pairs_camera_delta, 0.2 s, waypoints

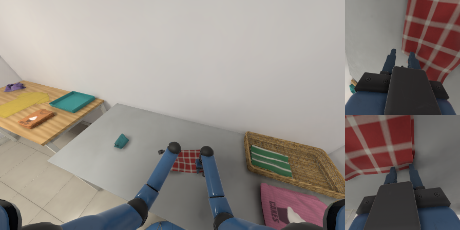R 200 396 813, 0 79 61, 100 -1 2, 34. L 9 265 860, 0 34 94, 1 94 -34, 34. Base. Head 0 42. Camera 1656, 0 -74 -67

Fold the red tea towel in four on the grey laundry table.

R: position x=+0 y=+3 z=+3 rotation rx=+0.1 ry=+0.4 rz=-0.3 | L: position x=+0 y=+0 z=+0 | base forward=+0 left=+0 turn_left=+0.0 | head pan=+0.0 tilt=+0.1
